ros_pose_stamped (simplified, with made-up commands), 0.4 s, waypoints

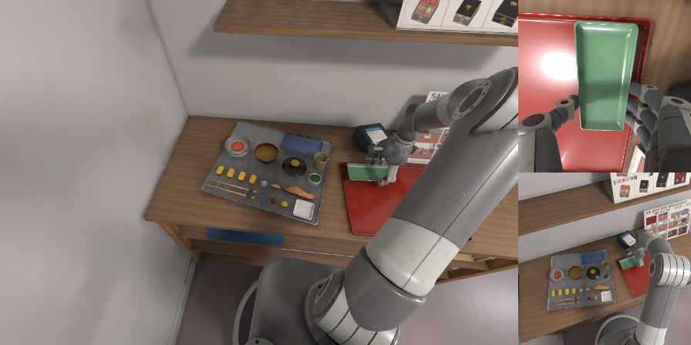R 601 -214 55, 0 0 -100, 99 12 0, 77, tips 0 -54 176, 30 47 178, 0 47 178, -30 47 178. Base. Camera 11 170 767, 56 11 -82, 19 -98 0
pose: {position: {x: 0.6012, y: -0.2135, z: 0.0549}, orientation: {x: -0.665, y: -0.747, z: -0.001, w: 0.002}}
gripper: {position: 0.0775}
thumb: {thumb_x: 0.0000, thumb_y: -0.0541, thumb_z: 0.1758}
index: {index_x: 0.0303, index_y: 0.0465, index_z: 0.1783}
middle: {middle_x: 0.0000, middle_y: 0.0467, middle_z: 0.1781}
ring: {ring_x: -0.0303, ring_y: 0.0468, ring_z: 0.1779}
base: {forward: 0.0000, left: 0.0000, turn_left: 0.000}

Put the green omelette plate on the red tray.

pose: {position: {x: 0.6006, y: -0.2111, z: 0.0496}, orientation: {x: -0.665, y: -0.747, z: -0.002, w: 0.001}}
gripper: {position: 0.0626}
thumb: {thumb_x: 0.0000, thumb_y: -0.0342, thumb_z: 0.1737}
index: {index_x: 0.0303, index_y: 0.0344, index_z: 0.1770}
middle: {middle_x: 0.0000, middle_y: 0.0347, middle_z: 0.1770}
ring: {ring_x: -0.0303, ring_y: 0.0346, ring_z: 0.1768}
